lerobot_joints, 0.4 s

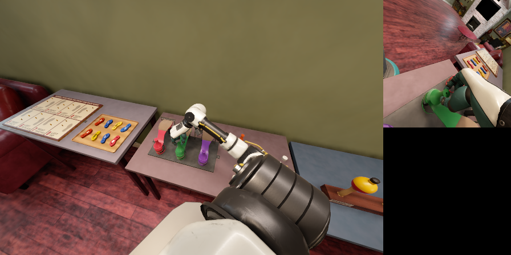R joints 6 42 109 71 -83 -43, 415 -315 163, -1 0 -100, 51 86 0, 6, tips 16 32 124, 16 60 125, 6 45 62, -11 43 56, -22 42 51. Torso joints 434. Base. Head -44 46. Camera 49 -61 758, 50 -48 -73, -69 -72 0
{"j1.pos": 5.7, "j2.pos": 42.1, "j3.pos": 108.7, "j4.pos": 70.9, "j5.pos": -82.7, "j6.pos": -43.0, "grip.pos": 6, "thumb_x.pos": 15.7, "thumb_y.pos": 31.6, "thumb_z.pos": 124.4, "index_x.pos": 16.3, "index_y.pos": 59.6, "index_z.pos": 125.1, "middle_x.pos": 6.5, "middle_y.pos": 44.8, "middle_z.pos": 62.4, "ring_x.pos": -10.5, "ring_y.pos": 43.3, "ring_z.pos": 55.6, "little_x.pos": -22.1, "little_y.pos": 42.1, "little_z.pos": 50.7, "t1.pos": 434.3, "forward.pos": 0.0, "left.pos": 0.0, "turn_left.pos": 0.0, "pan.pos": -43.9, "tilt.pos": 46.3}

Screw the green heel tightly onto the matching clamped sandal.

{"j1.pos": 5.3, "j2.pos": 40.8, "j3.pos": 107.3, "j4.pos": 69.8, "j5.pos": -82.3, "j6.pos": -44.7, "grip.pos": 0, "thumb_x.pos": 18.0, "thumb_y.pos": 51.4, "thumb_z.pos": 117.5, "index_x.pos": 18.9, "index_y.pos": 41.1, "index_z.pos": 118.0, "middle_x.pos": 6.5, "middle_y.pos": 44.8, "middle_z.pos": 62.3, "ring_x.pos": -10.7, "ring_y.pos": 43.7, "ring_z.pos": 55.4, "little_x.pos": -21.5, "little_y.pos": 41.6, "little_z.pos": 51.0, "t1.pos": 434.3, "forward.pos": -0.1, "left.pos": 0.1, "turn_left.pos": 0.0, "pan.pos": -43.8, "tilt.pos": 46.3}
